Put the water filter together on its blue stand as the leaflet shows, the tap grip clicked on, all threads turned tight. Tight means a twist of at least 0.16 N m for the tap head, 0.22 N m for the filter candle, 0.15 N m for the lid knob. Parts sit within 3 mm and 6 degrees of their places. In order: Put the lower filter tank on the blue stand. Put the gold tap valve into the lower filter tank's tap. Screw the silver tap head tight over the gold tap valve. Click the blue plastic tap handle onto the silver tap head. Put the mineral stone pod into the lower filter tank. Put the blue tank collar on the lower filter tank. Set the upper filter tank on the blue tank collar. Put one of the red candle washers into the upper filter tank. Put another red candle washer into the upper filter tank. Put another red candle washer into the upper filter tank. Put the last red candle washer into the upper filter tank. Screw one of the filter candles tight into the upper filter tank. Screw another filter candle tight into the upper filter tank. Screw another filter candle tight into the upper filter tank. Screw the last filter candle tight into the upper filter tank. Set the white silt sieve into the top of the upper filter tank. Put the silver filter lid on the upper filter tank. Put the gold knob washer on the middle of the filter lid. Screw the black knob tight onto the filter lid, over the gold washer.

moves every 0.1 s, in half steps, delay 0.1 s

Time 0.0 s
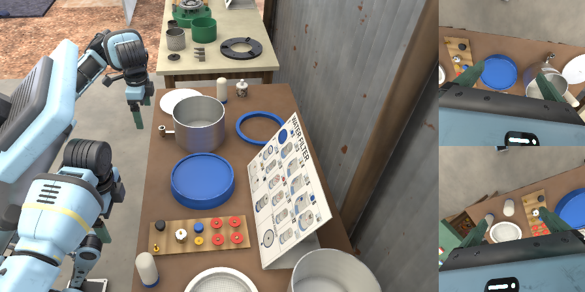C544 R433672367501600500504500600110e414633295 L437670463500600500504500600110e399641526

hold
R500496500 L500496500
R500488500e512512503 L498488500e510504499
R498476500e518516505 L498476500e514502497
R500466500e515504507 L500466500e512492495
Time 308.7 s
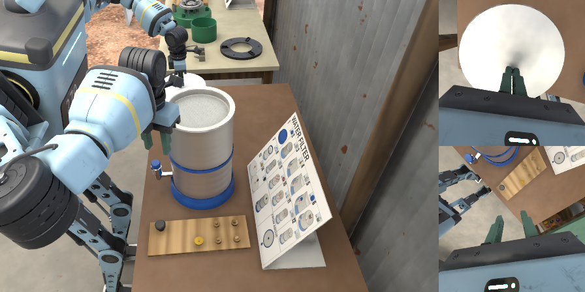C544 R463636391500600500592500462037e435590319 L457701558501600500516500401005e396611591

L517406425498510500500e526478494
L517404425498510500500
L517406425500510502500
L517406425500510502500
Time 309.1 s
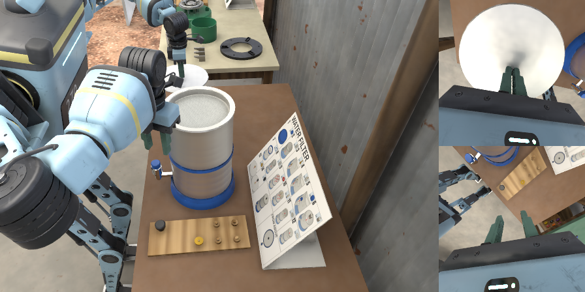C544 R463636391500600500592500462037e435591319 L461680541501600500508500400005e401606589

L517406425500512500500
L517404425500512500500e554460476
L515404425498510500500e558454468
L517404425498510500500e558452464
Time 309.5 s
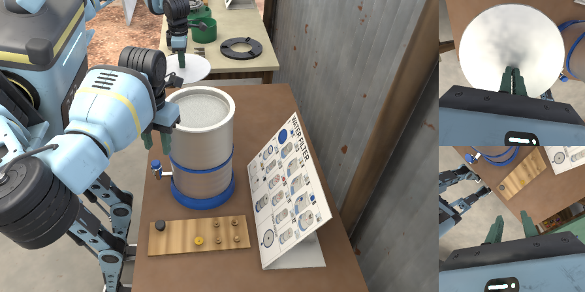C544 R463636391500600500592500462037e435591319 L464662527501600500501500400005e413600585

L517410423500510500500e561452456
L520426412500512500500e568452443
L523444400500514500500
L524468392500514500500
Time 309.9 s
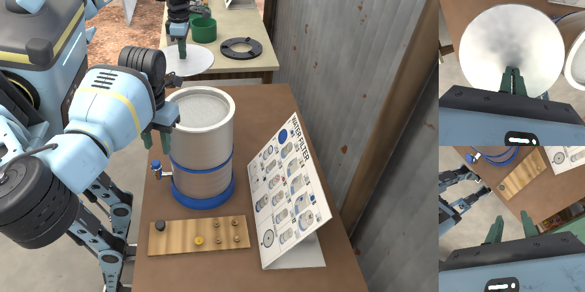C544 R463636391500600500592500462037e435590319 L467643509501600500492500400005e426589575

L524488386500514500500
L526496384500516500500e572482407
L524496388500516500500e562482405
L521496400498514500500e548488412
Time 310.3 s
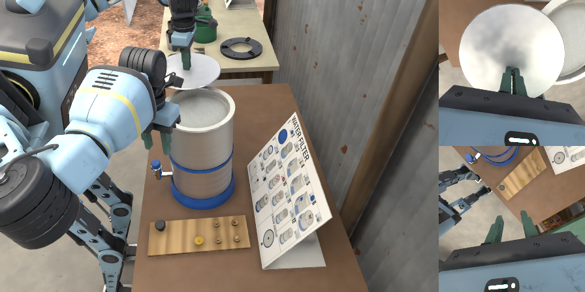C544 R463636391500600500592500462037e435590319 L473639481500600501479501402005e443584556

L518498415498512500500
L517500429498510498500
L512510445500508500500
L509510461
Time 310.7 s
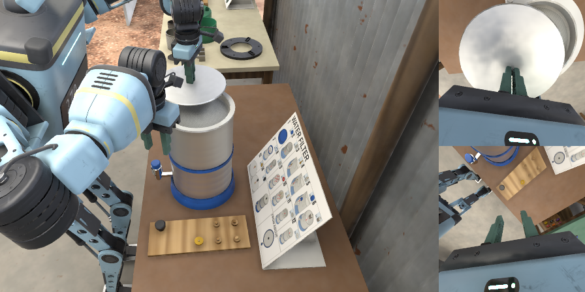C544 R463636391500600500592500462037e435590320 L477639463500600500471500404005e452582539

L506508475500502498500
L503504488500502498500
hold
hold
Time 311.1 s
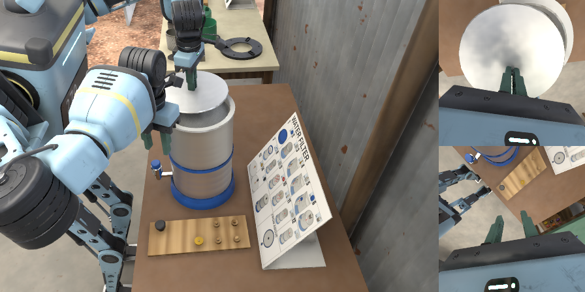C544 R463636391500600500592500462037e435590319 L478641458500600500469500405005e455584533

hold
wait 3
L509502481
L517508463e511500461
L519514459e511502459
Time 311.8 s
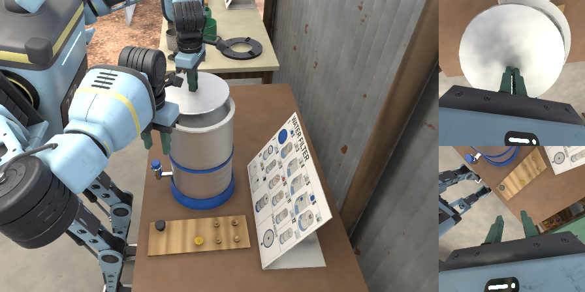C544 R463636391500600500592500462037e435590319 L479641457500600500469500405005e455584531

L516518469
L509518483498500498500
L502520496
L500520500
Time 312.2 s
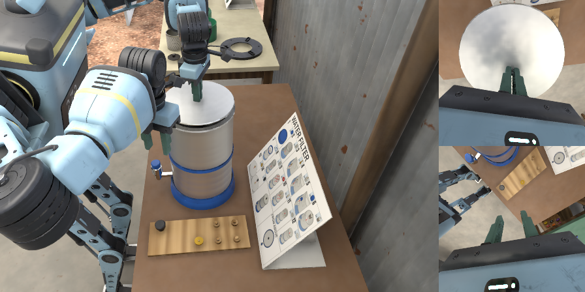C544 R463636390500600500592500462037e435590319 L482645450500600500469500405005e457585524

L500520500
L500514500
L500508500
hold
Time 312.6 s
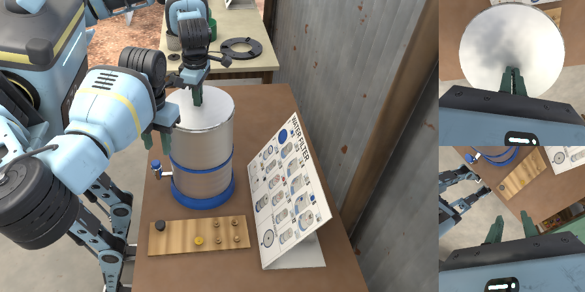C544 R463636390500600500592500462037e435591319 L482649450501600499469500405005e458588524

hold
hold
L500500500500500500515
hold
hold
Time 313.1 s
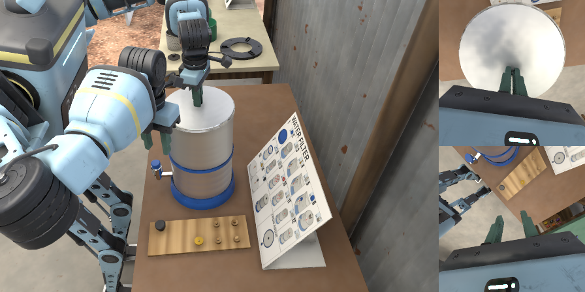C544 R463636391500600500592500462037e435591319 L482649450501600499469500405013e458588524

hold
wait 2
R506524500500506500500 L498474504
R512552499500510500500 L497450512500496500500
R518582497500514500500e504528498 L497446542500484500500e483466537
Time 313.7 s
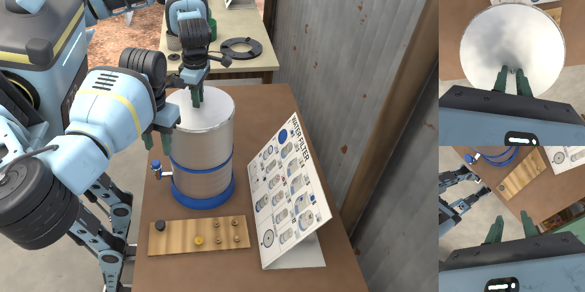C544 R463638391500600500592500460037e435591319 L482647450501600499469500405020e458587525

R522602496500518500500 L495458575500472500500e475470566
R524612498500520500500 L491474597500464500500e468482584
R526618498500520500506 L490490607500460502500e462494593
R528616496500522498500 L490494609500460502500e456498591
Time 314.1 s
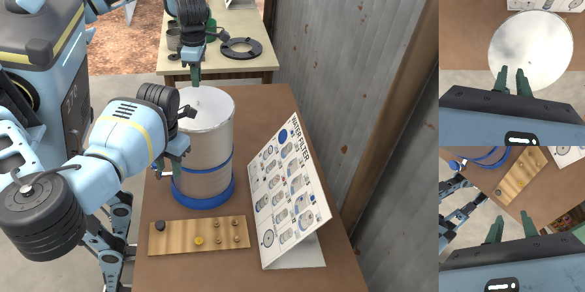C544 R468659390499600500586501449037e437599320 L481638465501600500487500401020e452582538

R526618496500522498500 L491496607500460502500e452504588
R526616496502520498500 L491494605500460500500e446502582
R526616496502520500500 L490496607502460500500
R526614496500522500500 L491496601502462502500
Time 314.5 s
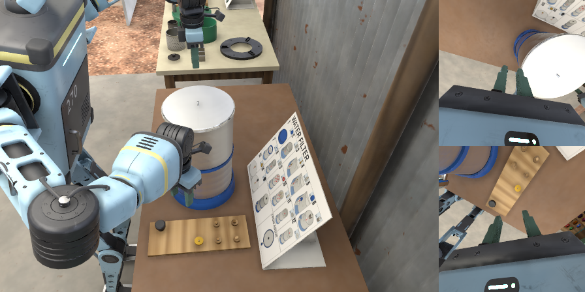C544 R473682389500600500578500437043e441610323 L479637485500600499514499401020e442582557

R524614496500520498500 L492496591500466502500
R522604496500518498500 L495496571500474500500
R520590497500516498500e514540527 L496496550500482500500
R516574499500512498500 L498498526500490502500
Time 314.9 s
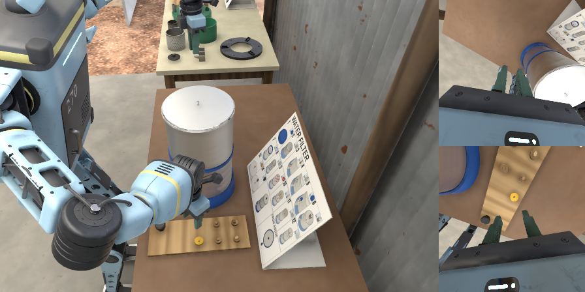C544 R479709388499600500566500425043e444622328 L477636508500600499542499409020e430585571

R510560499500508500500
R506544500 L500502500502500500500
R504530500
R502514500
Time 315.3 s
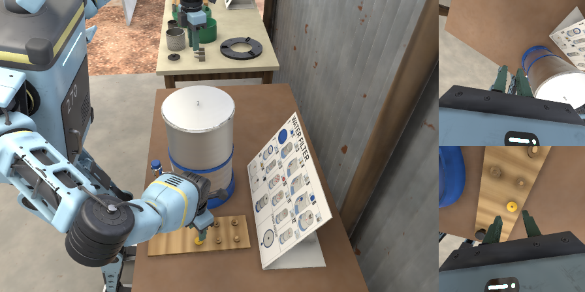C544 R482723388499600500561500421043e446629333 L477636511500600500546500411020e428585572

R500504500
R500500500500502500500
hold
hold
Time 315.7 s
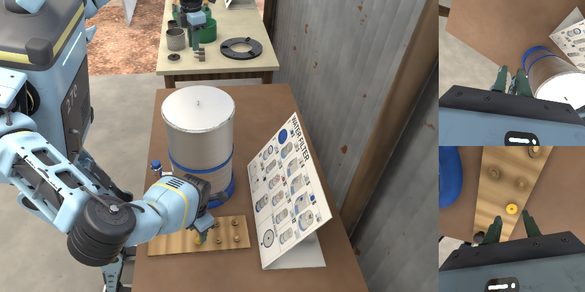C544 R482725388500600500561500421043e446630333 L477636511500600500546500411020e429585572

R500514500
R502530500
R502540500502500498500
R502538502
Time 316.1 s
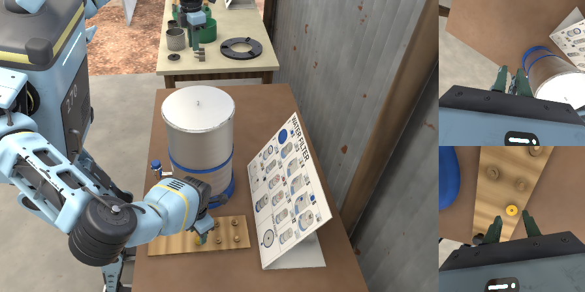C544 R482727388500600500561500421043e446632334 L477636511500600500546500411020e429585572

R500530502
R502520500
R500512500
R500504500
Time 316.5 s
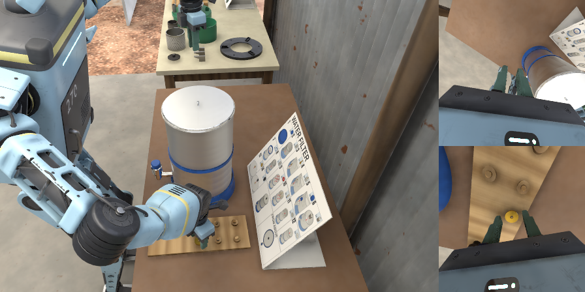C544 R482735388501600501561500421043e446635336 L477636511500600500546500411020e429585572

hold
R500498500500500500496
hold
hold
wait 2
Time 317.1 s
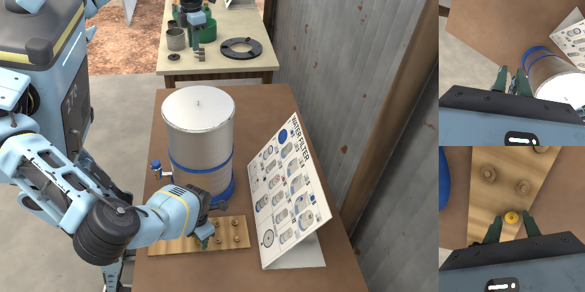C544 R482735388501600501561500421043e446636337 L477636511500600500546500411020e429585572

hold
R500500500500500500496
hold
R500500500500500500496
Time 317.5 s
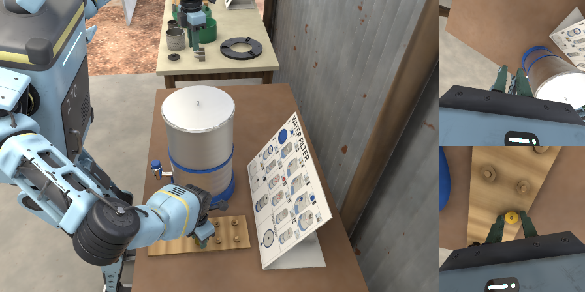C544 R482735388501600501561500421035e446636337 L477636511500600500546500411020e429585572

hold
R500500500500500500496
hold
R500500500500500500496
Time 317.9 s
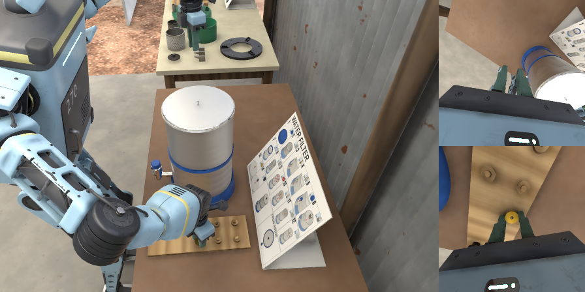C544 R482735388501600501561500421027e446636337 L477636511500600500546500411020e429585572

hold
R500500500500500500496
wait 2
R500476500
R500450502
R503422508e505454482 L500498500
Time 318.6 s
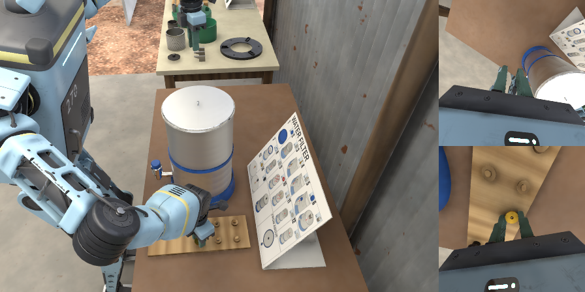C544 R482734388501600501561500421026e446635336 L477636511500600500546500411020e429585572

R501404516
R502390522
R500386524
R500386524
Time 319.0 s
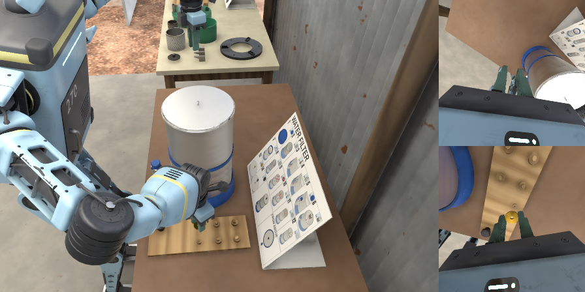C544 R482717390501600501561500420026e446624332 L477636511500600500546500411020e429585572

R502388526498500502500e510446499
R502388528e512446505
R502388528e510448505
R500386526e511450507
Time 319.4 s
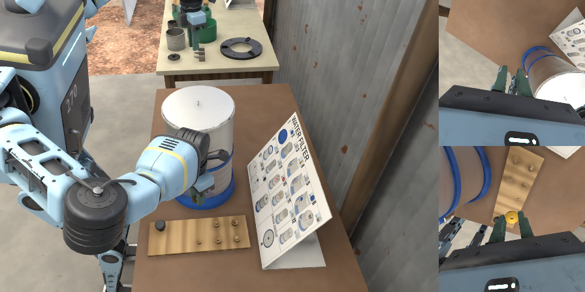C544 R483688397501600500561500420026e448613331 L477636511500600500546500411020e428585572

R500386528e511448511 Le498494500
R502388530e511448515
R503390536e514448525
R501396544
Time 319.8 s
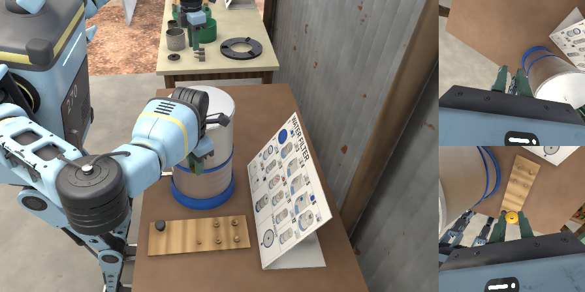C544 R483663403501600500561500420026e450602333 L477636511500600500546500411020e428584572

R502402556
R503424576
R503446596
R501466606
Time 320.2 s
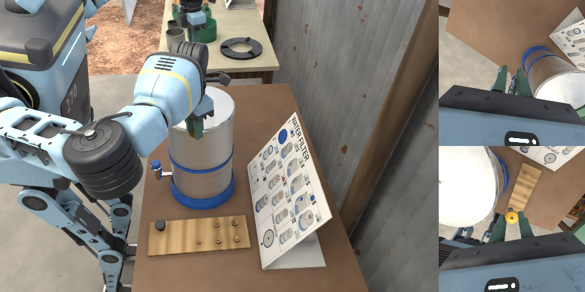C544 R483642416500600500561500420026e455592344 L477636511500600500546500411020e428584572

R501474606e531474596
R501480596
R502486582
R501496566
